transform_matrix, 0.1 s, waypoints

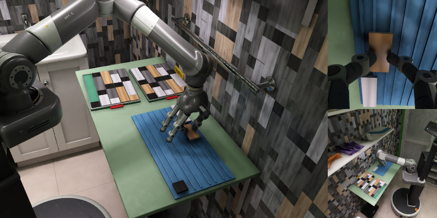R 538 -324 63, 0 0 -100, -92 38 0, 17, tips 0 -22 176, 30 102 173, 0 18 179, -30 102 173. Base. Camera -162 -827 818, 58 53 -62, 70 -72 3
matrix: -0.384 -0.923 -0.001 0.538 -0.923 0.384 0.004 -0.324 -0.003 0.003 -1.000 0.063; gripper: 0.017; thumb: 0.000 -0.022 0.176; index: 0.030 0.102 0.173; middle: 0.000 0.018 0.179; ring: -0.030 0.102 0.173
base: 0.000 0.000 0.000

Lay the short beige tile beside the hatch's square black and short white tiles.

matrix: -0.384 -0.923 -0.006 0.526 -0.923 0.384 -0.003 -0.277 0.005 0.004 -1.000 0.064; gripper: 0.003; thumb: 0.000 -0.010 0.171; index: 0.030 0.096 0.176; middle: 0.000 0.000 0.171; ring: -0.030 0.096 0.176
